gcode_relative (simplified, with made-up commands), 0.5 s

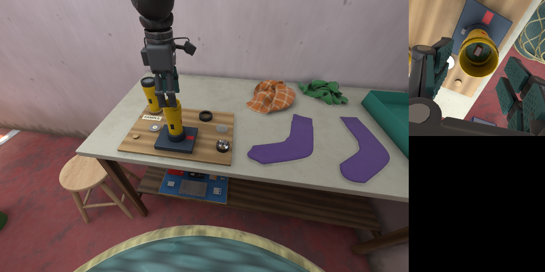R 550 175 213, 0 1 -100, -99 -15 0, 68. Camera 129 10 485, 69 10 -72, 14 -99 0

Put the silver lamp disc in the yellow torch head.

G91 G1 X38.2 Y82.3 Z-14.7 A0.1 B-0.1 C-6.5 S59.6
